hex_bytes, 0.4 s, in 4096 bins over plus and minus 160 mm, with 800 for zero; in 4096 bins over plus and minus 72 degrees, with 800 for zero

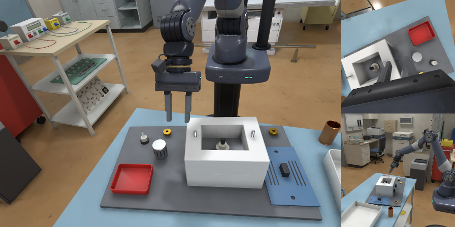R -22 360 421, -10 90 -41, -97 0 24, 38. Base. Camera 1345, -7 63 77, 99 12 0

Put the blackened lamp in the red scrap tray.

81036683C839804776A71800800800
